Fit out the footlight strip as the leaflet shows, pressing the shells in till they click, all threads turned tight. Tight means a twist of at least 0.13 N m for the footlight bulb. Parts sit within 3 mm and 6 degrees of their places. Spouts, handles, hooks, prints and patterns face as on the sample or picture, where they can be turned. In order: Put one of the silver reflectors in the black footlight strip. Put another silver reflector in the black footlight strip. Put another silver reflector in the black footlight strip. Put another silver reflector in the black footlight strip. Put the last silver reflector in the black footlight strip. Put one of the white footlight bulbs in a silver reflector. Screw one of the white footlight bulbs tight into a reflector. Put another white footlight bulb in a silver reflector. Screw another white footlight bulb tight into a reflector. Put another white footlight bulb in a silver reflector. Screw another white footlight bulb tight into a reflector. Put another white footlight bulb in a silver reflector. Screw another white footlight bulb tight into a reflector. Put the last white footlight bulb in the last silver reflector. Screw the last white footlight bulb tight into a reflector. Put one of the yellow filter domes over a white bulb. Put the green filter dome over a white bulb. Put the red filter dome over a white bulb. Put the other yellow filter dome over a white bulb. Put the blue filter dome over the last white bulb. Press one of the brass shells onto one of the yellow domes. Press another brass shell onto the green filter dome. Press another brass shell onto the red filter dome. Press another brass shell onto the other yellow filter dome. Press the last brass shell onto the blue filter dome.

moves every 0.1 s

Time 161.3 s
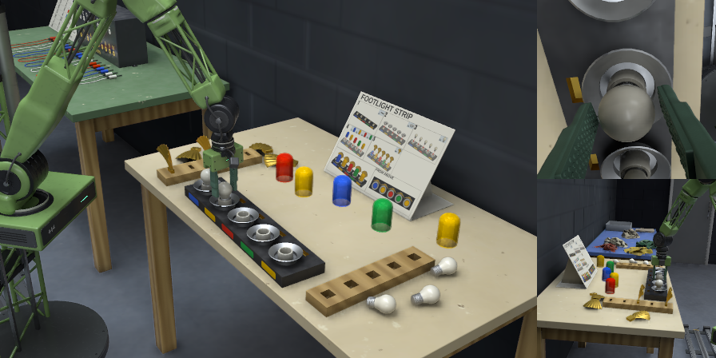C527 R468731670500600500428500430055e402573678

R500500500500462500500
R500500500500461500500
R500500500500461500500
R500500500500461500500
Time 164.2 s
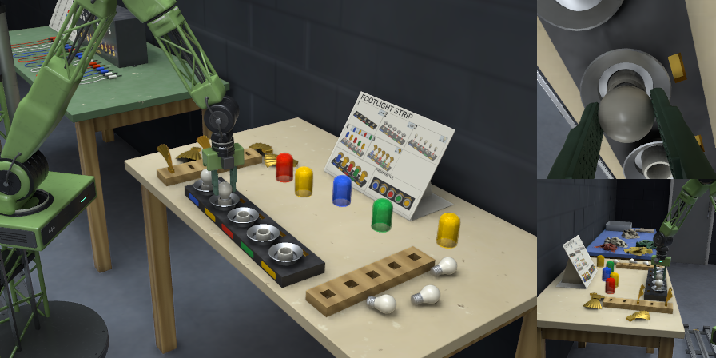C527 R468731670500600500591500541042e402573678

R500500500500516500500
R500500500500531500500
R500500500500538500500
R500500500500539501500
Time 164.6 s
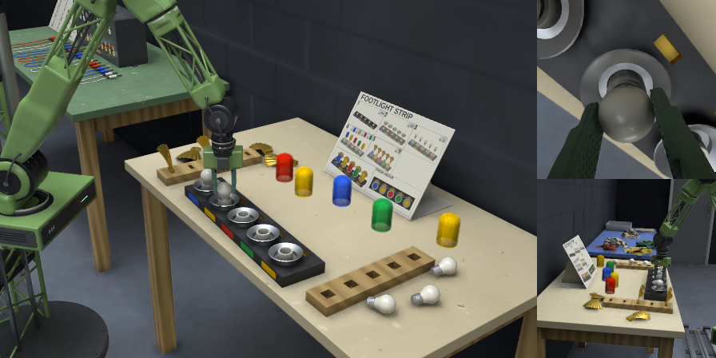C527 R468731670500600500600500503042e402573678

R500500500500539501500
R499500500500539500500
R499500500500539500500
R499500500500539501500
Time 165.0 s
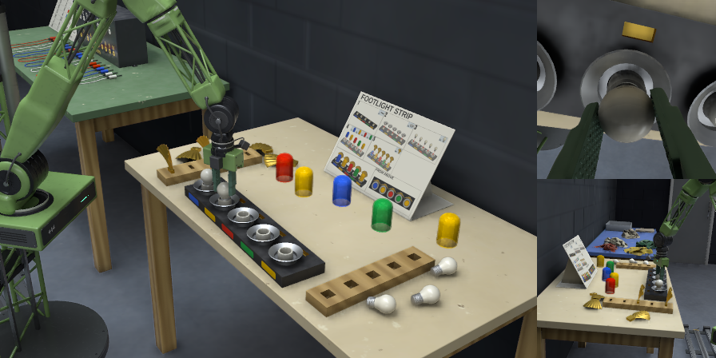C527 R468731670501600500580500440042e402573678

R499500500500539501500
R499500500500538501500
R499500500501538500500
R499500500501539500500
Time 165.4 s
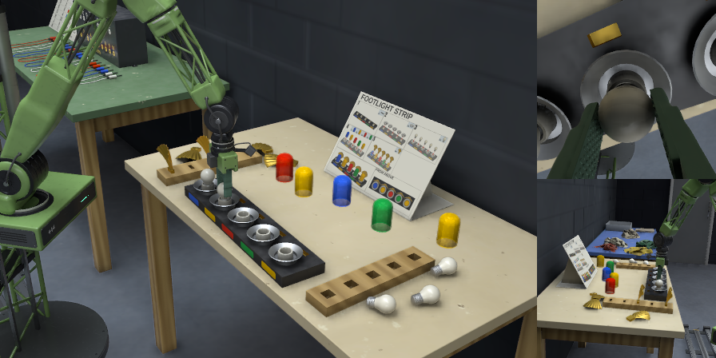C527 R468731670501600500533500406042e402573678

R499500500500539501500
R499500500500539501500
R499500501501539501500
R499500500501539500500
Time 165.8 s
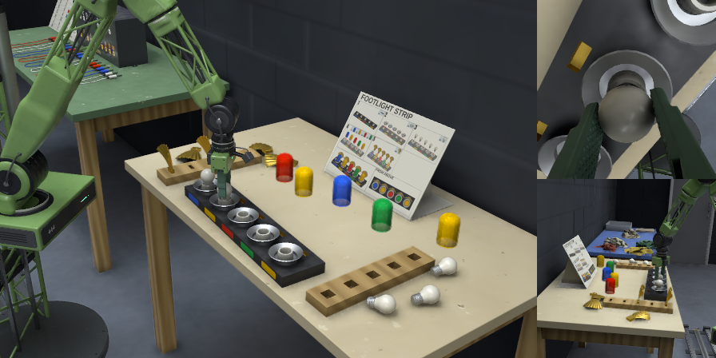C527 R468731670500600500475500403042e402573678

R499500500501539500500
R499500501501539500500
R499500501501539500500
R499500501501539500500
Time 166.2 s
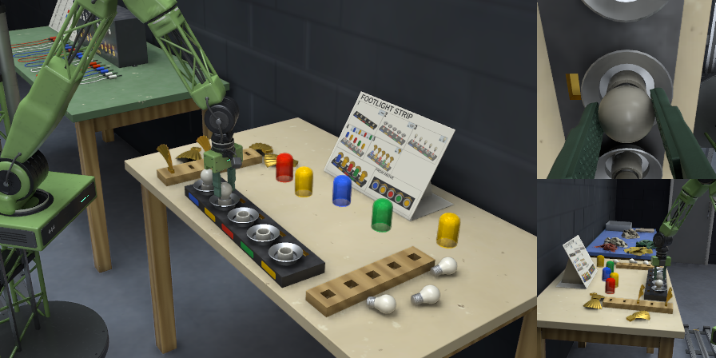C527 R468731670500600500425500434042e402573678

R499500501501539500500
R499499501501539500500
R499499501501539500500
R500499501500538500500
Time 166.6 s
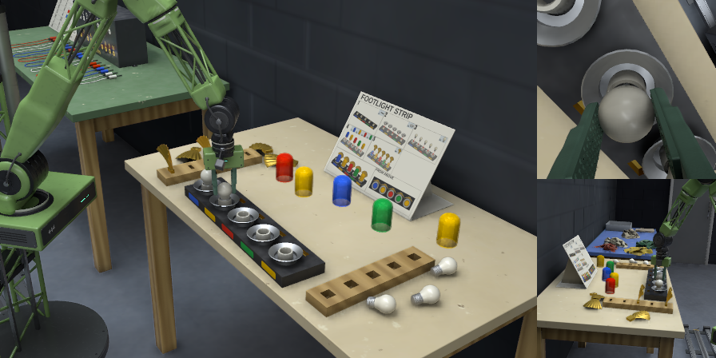C527 R468731670500600500401500488042e402573678

R500499501500538500500
R500499501501539500500
R500499501501539500500
R500499501500539500500
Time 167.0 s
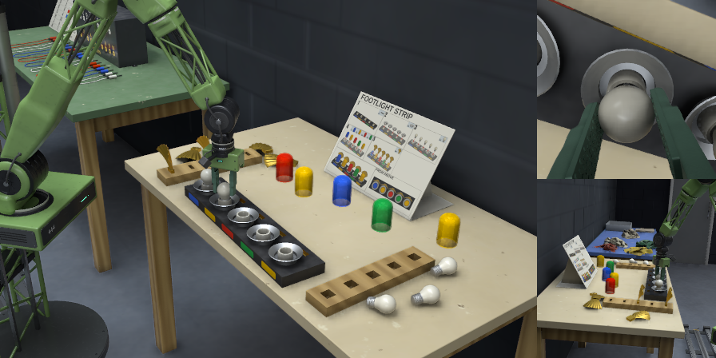C527 R468731670500600500411500545042e402573678

R500499501500539500500
R500499501500539500500
R500499501500539500500
R500499501500539500500
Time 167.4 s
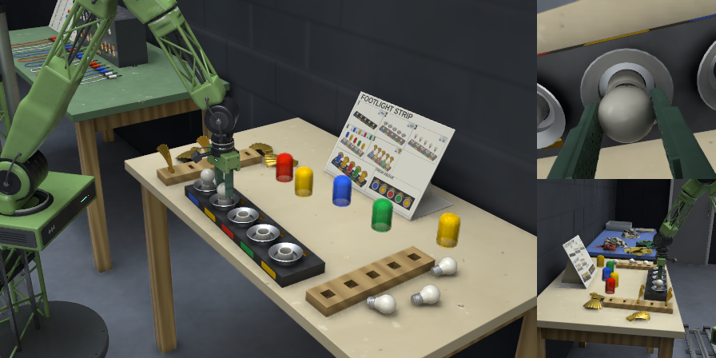C527 R468731670500600500451500587042e402573678

R500499501500539500500
R500500500500537500500
R499500500500525500505
hold
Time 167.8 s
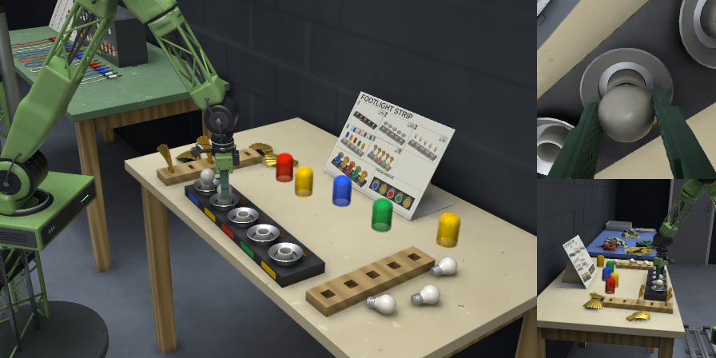C527 R468731670500600500490500599043e402573678

hold
hold
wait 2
R500500501501502500515
hold
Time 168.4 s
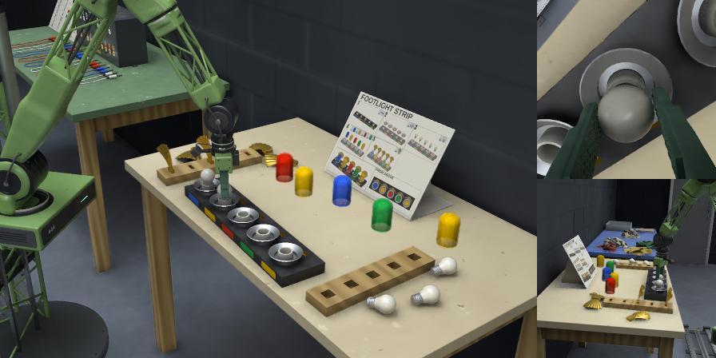C527 R468731671501600500491500600050e402573678

R500500500500501501500
hold
R500500500
hold
hold
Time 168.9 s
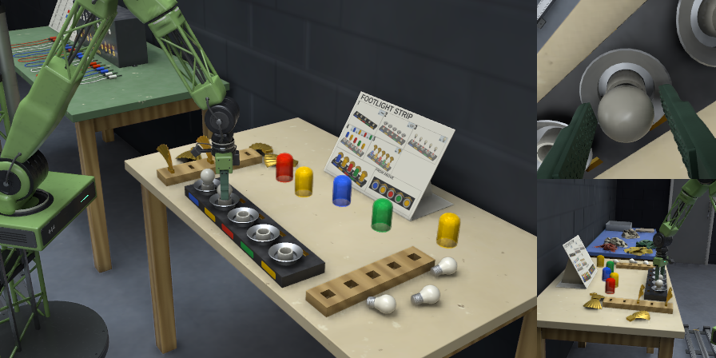C527 R468731670500600500492500600057e403573678

R500485500
R500471500
R499466500
R500473500
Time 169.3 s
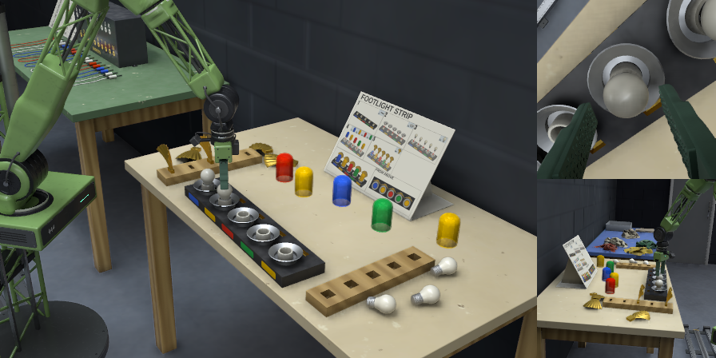C527 R468723670500600500492500600057e395569679

R500483500
hold
R500501500500500500500
hold
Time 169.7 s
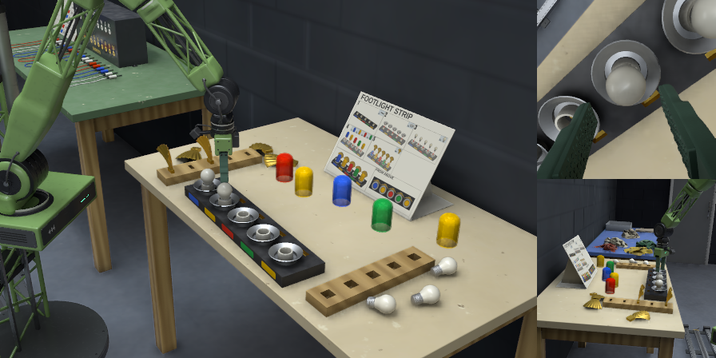C527 R468717670500600500492500600057e392567679

hold
B504496502
B510490505
B518484508
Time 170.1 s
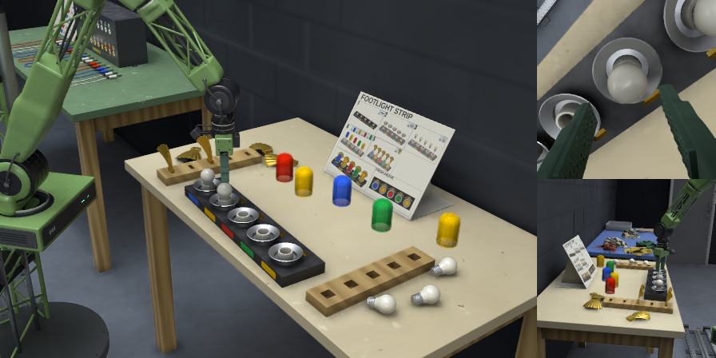C527 R468717670500600500491500600057e393567677

B525478511
B530471514
B535465517
B540461519
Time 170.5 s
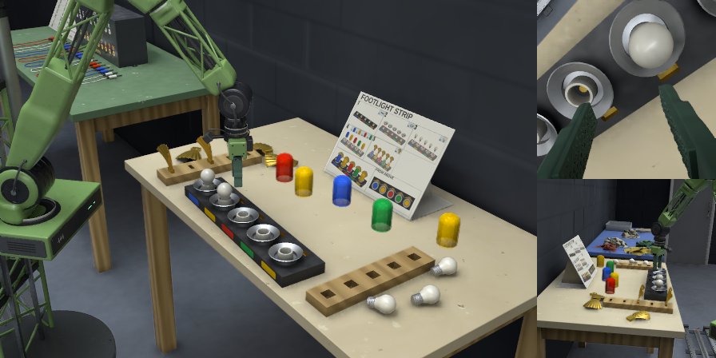C527 R479717662500600500487500599057e403567667

B544457521
B545454522
B545451523
B545450523
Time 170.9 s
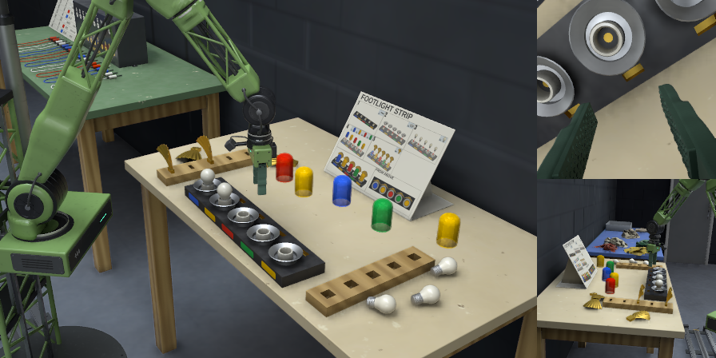C527 R496717650500600500480500598057e420567650

B544450523
B542451522
B539453521
B534456519
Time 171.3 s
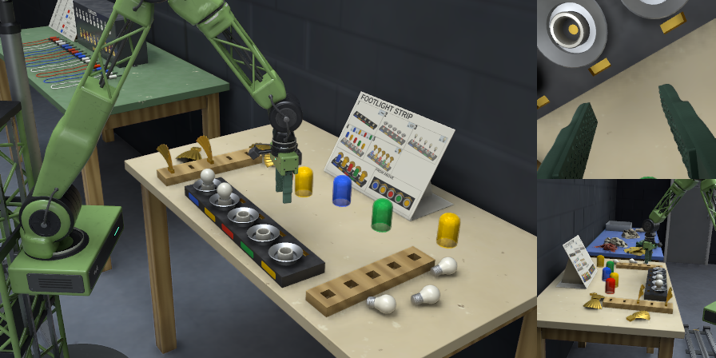C527 R512717638500600500474500596057e436567633

B529461516
B525467514
B520473512
B514480509
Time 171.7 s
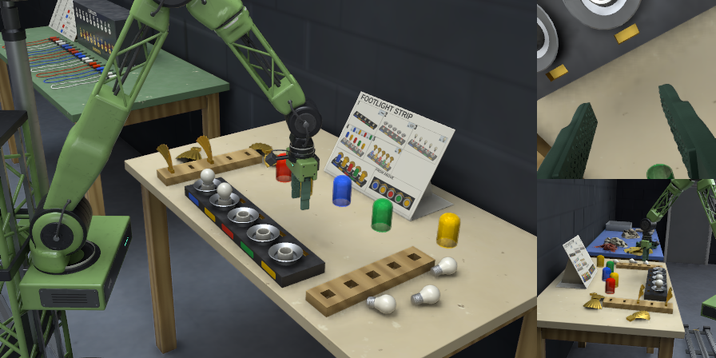C527 R522718630500600500469500595057e446567621

B508488505
B503495502
hold
hold
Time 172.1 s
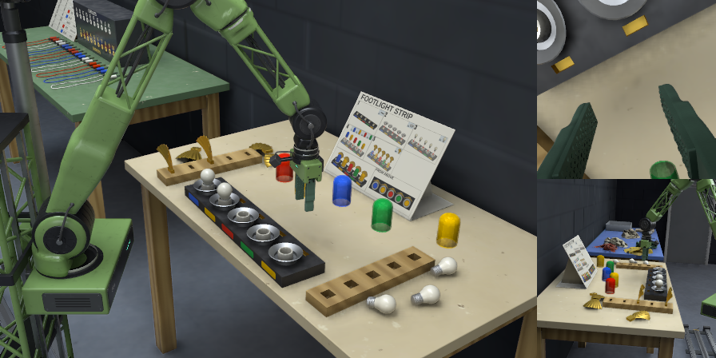C527 R523717628500600500468500595057e448567619

hold
hold
R505502492500494502500
R511504483501487504500
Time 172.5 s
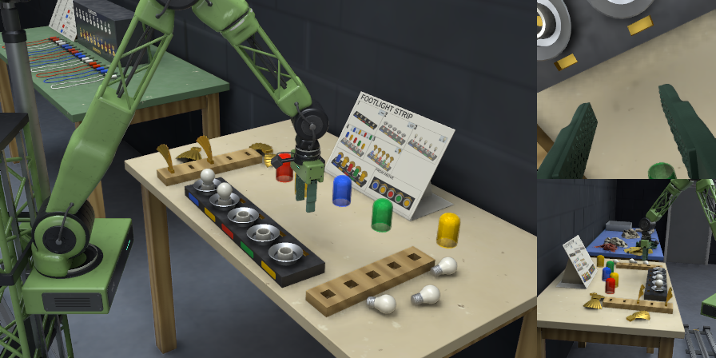C527 R524717627499600500465499594057e449568618

R517507474502479506500
R520507468502473508500
R523508464504471509500
R525509463506470509500
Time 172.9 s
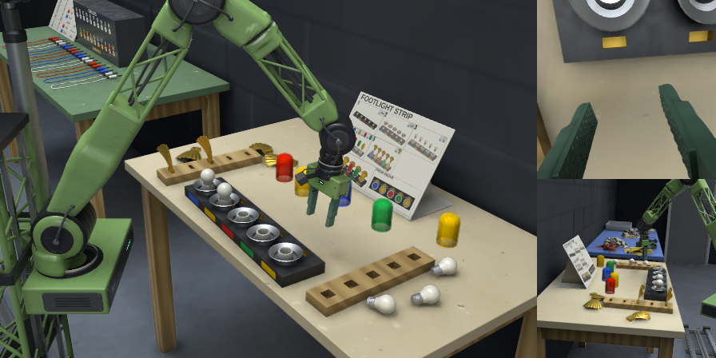C527 R534721612485599503430488570057e461574611

R524509463508470508500
R524509464509469507500
R524508463510469507500
R525509463512470507500
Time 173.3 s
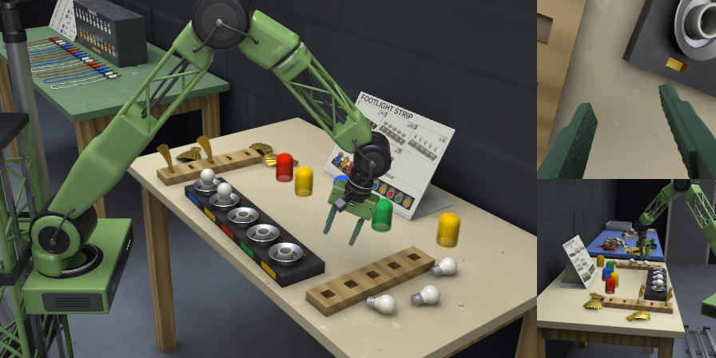C527 R544725595472596507409471528057e475585600

R525509463514470506500
R525508464516470505500
R524508464517471504500
R525509463518471504500
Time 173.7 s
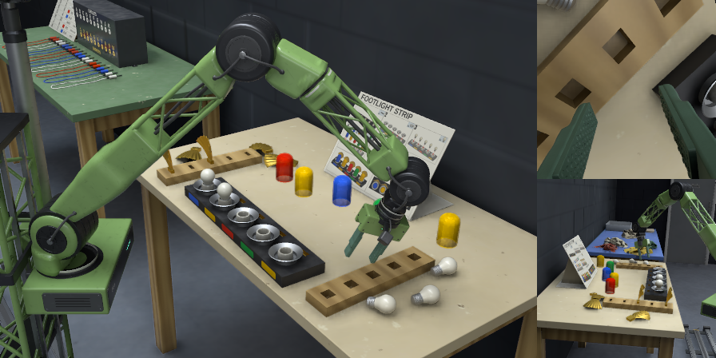C527 R554728581461591514408464484057e489598588

R525509463520471503500
R526509464522472502500
R526508463523472500500
R525509464524473499500
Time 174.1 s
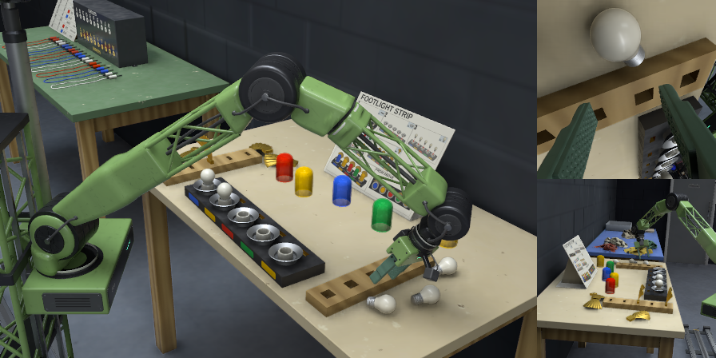C527 R565731564451584524427475437057e502616574

R521509468522476499500
R517509474519481498500
R510508485513488498500
R503507493507494499500
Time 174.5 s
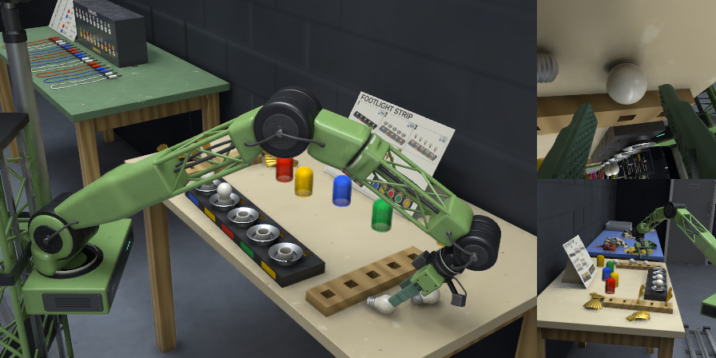C527 R572735553445577532449499414057e510631564

R500504499503497500500
hold
hold
hold
hold
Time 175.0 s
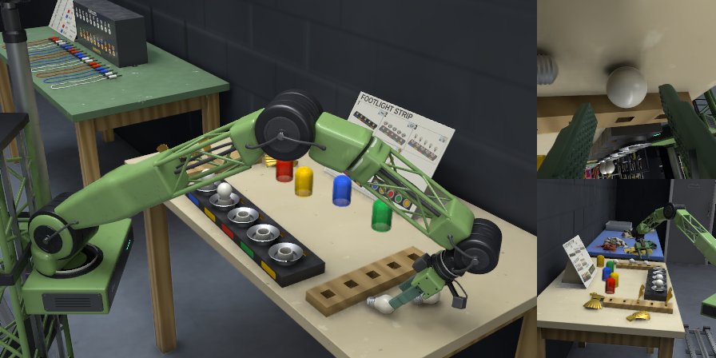C527 R572736553444576532450500413057e511633563

R494508503
R489516506499500500500
R487518507
R488516507
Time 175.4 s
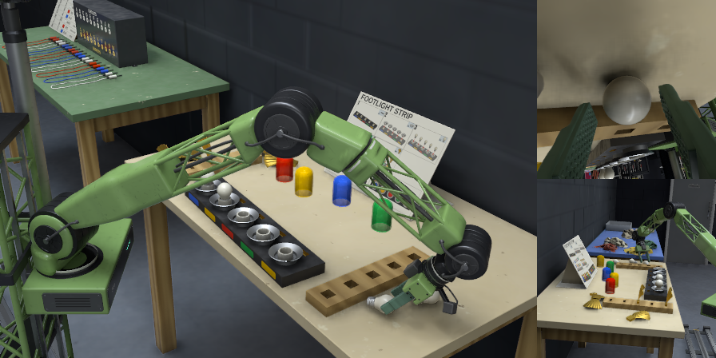C527 R568742555444577532450500413057e510632564

R491512505
R495508503
R497504501
hold
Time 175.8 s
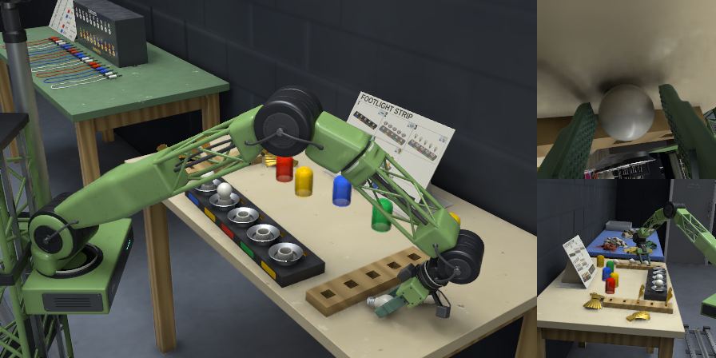C527 R566745556444577532450500413057e510631565

hold
R501500500500500500483
hold
R500500500
hold
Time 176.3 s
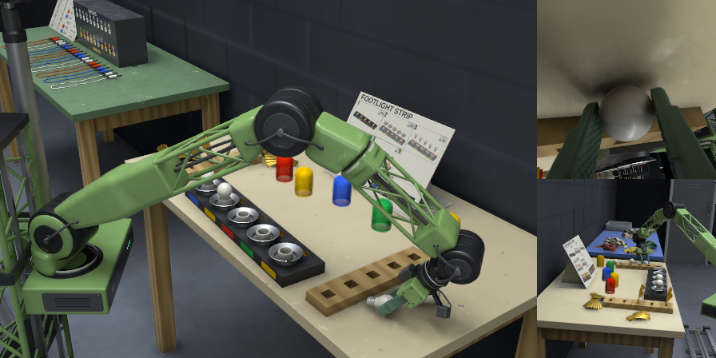C527 R566745556444577532450500413043e510631565

hold
hold
R499487501
R498473502501498499500
